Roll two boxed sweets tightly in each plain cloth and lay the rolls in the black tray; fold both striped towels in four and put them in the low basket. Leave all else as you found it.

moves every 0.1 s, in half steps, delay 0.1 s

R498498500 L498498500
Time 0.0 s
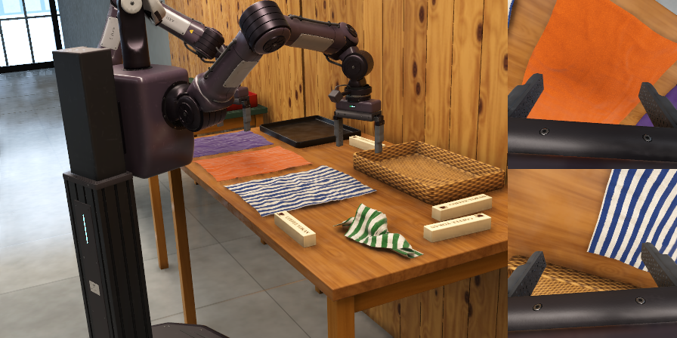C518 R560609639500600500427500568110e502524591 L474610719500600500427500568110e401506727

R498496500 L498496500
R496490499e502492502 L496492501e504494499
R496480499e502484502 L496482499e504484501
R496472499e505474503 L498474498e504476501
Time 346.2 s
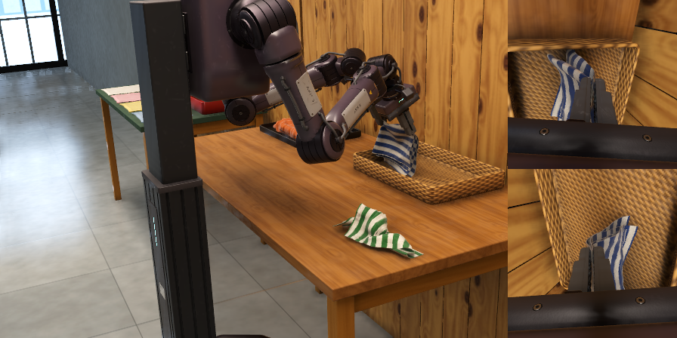C518 R603610675542589518419546464003e531591594 L588610708542589518581454536004e481590705

hold
hold
hold
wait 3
R509504502500500502500 L507504503
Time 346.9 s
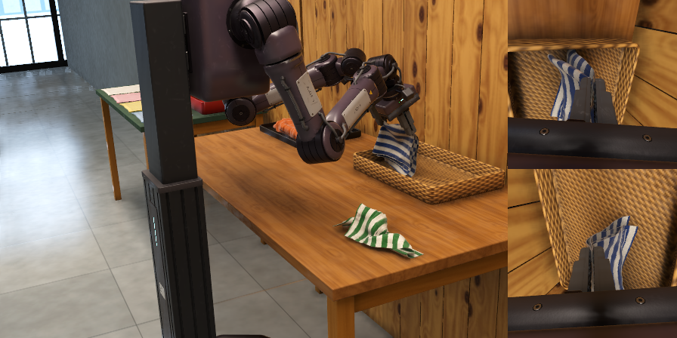C518 R603610675542589518419546464003e531591594 L589610708542589518581454536004e481590705

R518510507499500504500 L516510507498500502500
R522514510499500504500 L522512510497500505500
R522514510499500504500 L525514512497500505500
R524514510499500504500 L525514512499500504500
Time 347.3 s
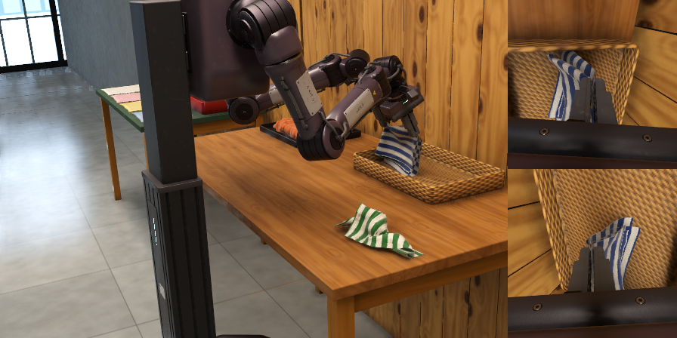C518 R606613676540590518418544464003e532590598 L592612709540590517582456536004e484589704

R522514510497500505500 L524514510499500504500
R522512510 L520512509499498504500
R518510509498500502500 L516510507
R509504502 L509504502
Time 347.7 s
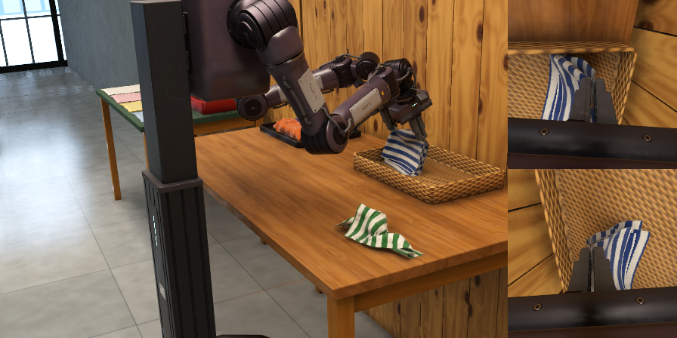C518 R612616679537592516416540463003e534588603 L597616712536592516584460537004e490587704

L502500500500500500500
hold
R498498498
hold
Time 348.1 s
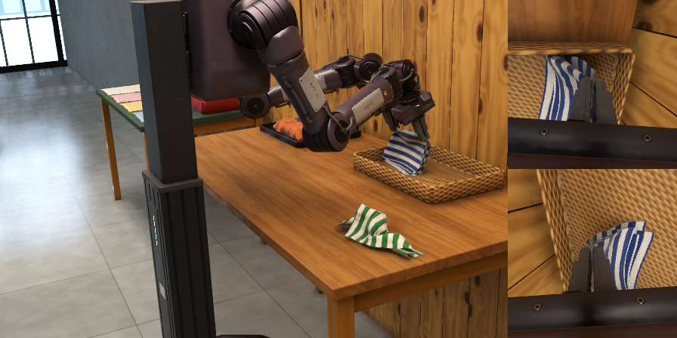C518 R613617679536592516416540463003e535588604 L599617712536592516584460537004e491586705

hold
L498500500
R498498500 L498500500
hold
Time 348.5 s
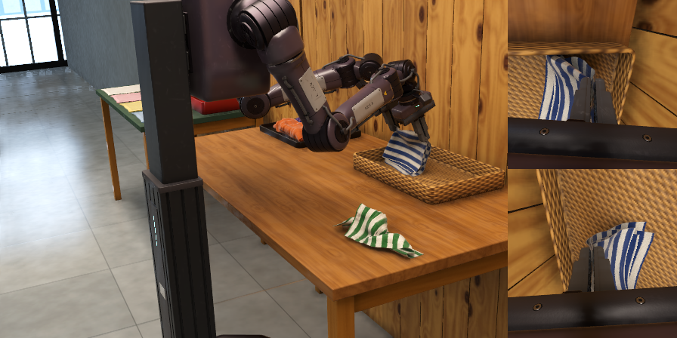C518 R613617680536592516416539463003e535587604 L599617712536592516584460537004e491586705

L498498500
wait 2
R509510504500498502500 L509510502
R520522509 L520520507498500502500
R525528512 L525528512
